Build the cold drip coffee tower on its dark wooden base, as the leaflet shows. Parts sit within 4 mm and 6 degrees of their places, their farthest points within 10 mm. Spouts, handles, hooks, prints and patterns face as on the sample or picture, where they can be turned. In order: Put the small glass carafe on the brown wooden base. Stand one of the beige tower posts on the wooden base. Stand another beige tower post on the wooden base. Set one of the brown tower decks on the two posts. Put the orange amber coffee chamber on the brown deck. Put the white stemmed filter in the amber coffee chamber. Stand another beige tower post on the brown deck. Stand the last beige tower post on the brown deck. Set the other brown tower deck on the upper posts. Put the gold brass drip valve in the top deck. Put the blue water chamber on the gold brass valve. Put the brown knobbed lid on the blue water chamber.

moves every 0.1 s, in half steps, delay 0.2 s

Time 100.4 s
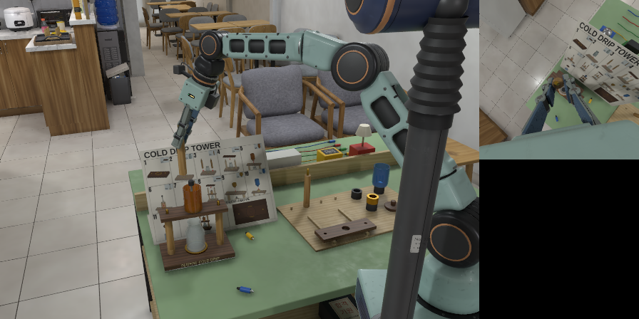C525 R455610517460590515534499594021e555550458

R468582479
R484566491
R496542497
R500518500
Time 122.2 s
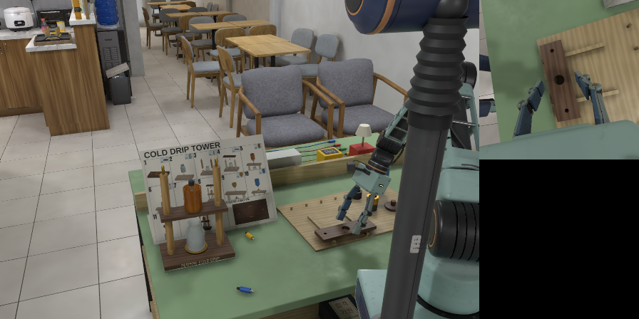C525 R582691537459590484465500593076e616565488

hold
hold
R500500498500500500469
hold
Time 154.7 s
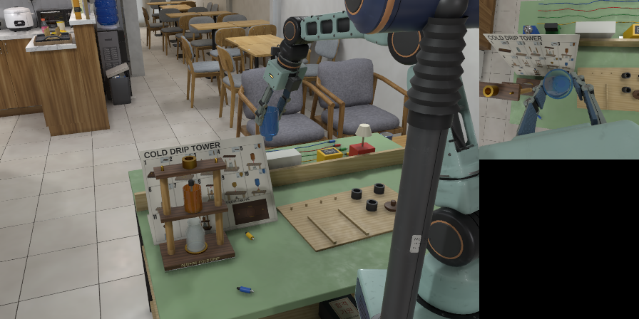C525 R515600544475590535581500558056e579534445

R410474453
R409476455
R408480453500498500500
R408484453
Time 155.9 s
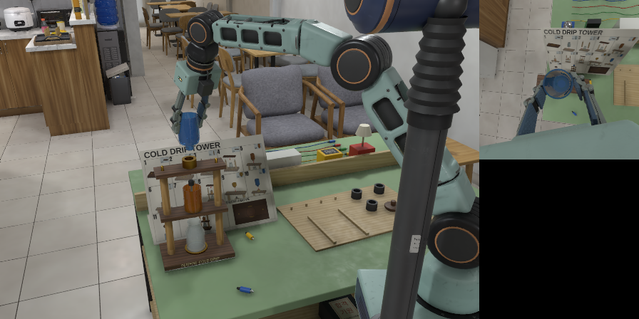C525 R464597518475590535581500559056e555544445

hold
R500500500
hold
hold
hold
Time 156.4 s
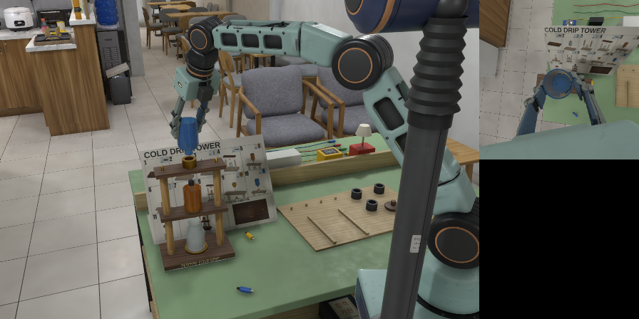C525 R464599518474590535580500560056e555544445

R500502500
R500506500
R500510498
R500510498
R500510498
R500510500e495502493
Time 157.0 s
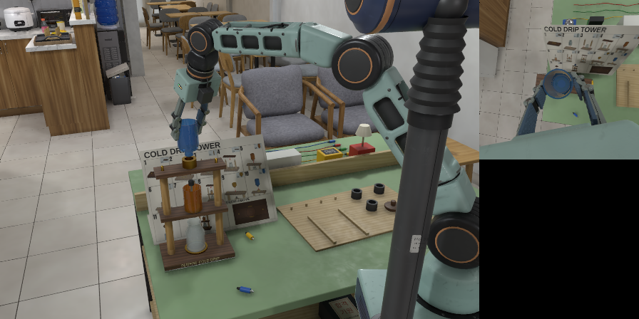C525 R464600518474590535580500560056e555543445

R500510500
R498510500
R500510500
R500514500
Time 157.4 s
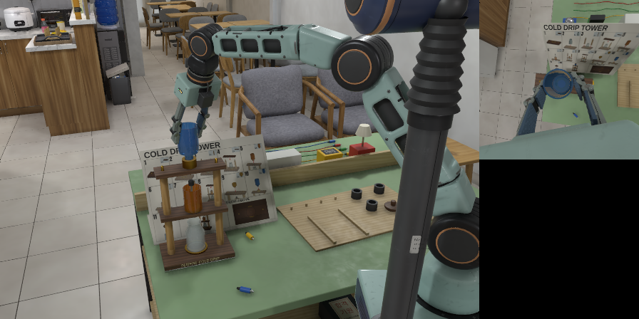C525 R464603517474590535580500560056e555544444

R500516500
R500518500
R500520500
R500520500
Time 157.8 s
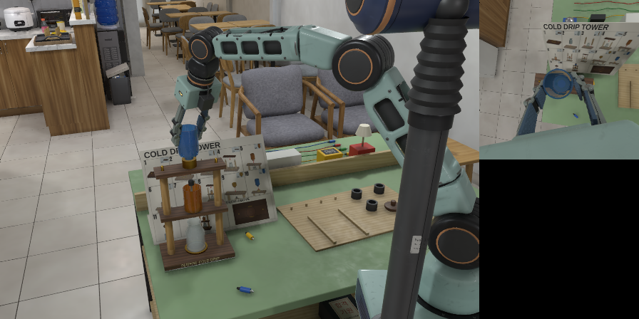C525 R464604517473590535580500560056e555543444

R500520500
R500520500
R500522500
R500526500
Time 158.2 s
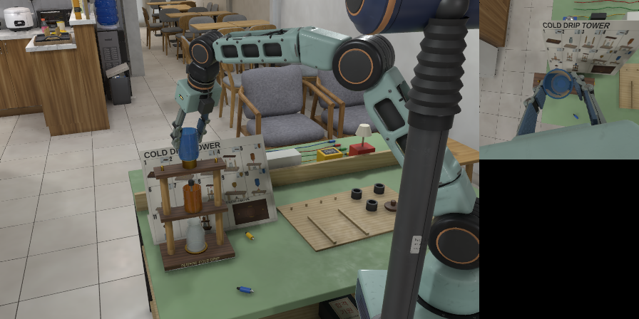C525 R464606517473590535580500560056e555543444

R498500502500500500500
R500496502498500498500
hold
R500498500
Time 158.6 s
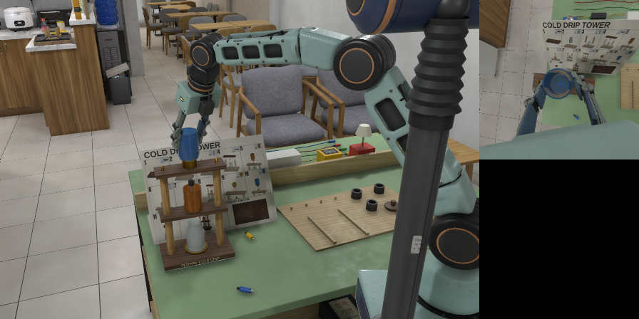C525 R464607518473590535580500560056e555544444

hold
hold
hold
R503498496
R503502496500500500526
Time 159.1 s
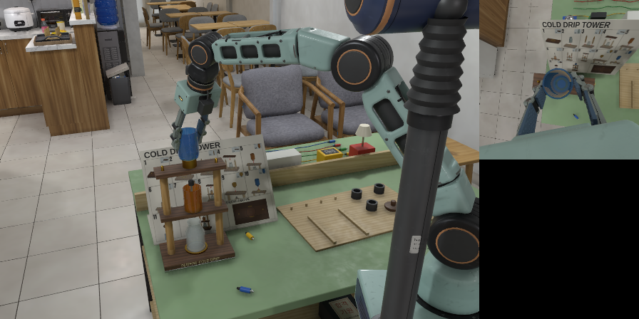C525 R464607518474590535580500560056e555544444

hold
hold
hold
hold
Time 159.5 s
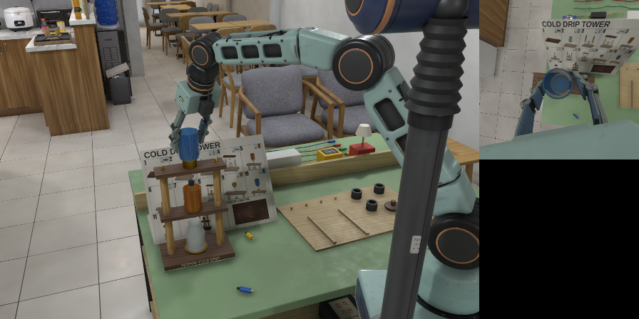C525 R464607517474590535580500560080e555543444

hold
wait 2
R506486493
R509468487
R515446478
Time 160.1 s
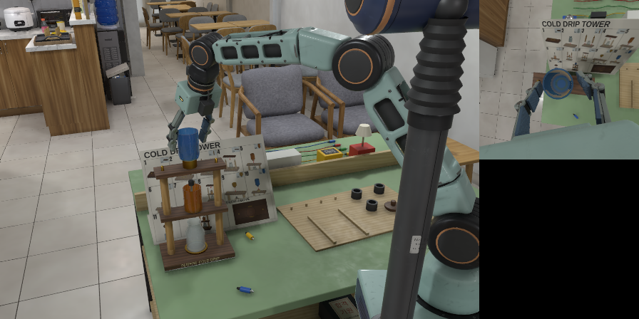C525 R464606517474590535580500559082e556543443

R521434476500500500464
R531432480
R543442490
R566466507
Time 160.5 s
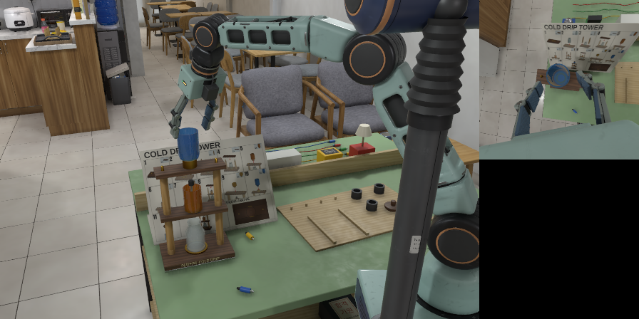C525 R469593512473590535580500560076e561539440

R586488518
R597506524500502498500
R601516527
R598524528498502500500
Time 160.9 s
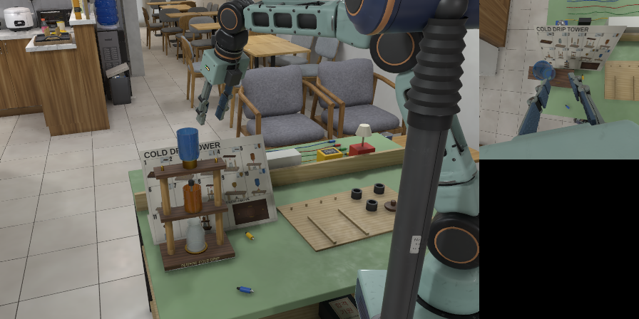C525 R486589515474590536581500559046e573533436

R598528528498502500500
R598534528
R596534530
R594536529500502498500
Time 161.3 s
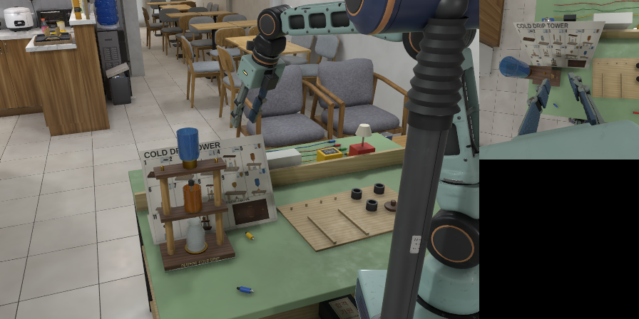C525 R508595521474590535581501559046e584529431

R592538529
R592538529
R592542531500502500500
R590542531
